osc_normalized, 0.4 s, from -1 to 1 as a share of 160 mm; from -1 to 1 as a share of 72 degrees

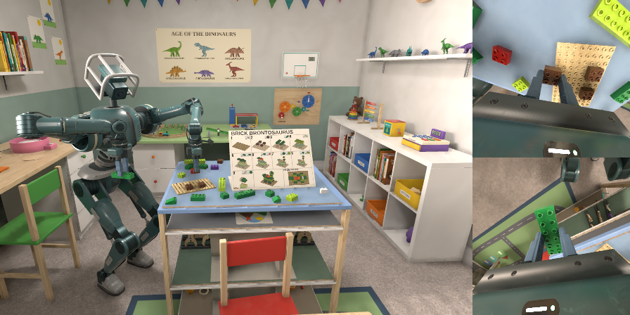R 326 -247 131, 0 -2 -100, -21 98 -2, 30. L 501 66 78, -2 0 -100, 68 -73 -1, 30. Base. Camera 1307 -1079 584, -43 85 -31, 89 45 0

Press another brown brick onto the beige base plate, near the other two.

[0.000, 0.000, 0.000, 0.000, 0.000, 0.000, 0.99, 0.145, -0.156, -0.129, 0.000, 0.001, 0.090, 1.00, 0.000, 0.000, 0.000]
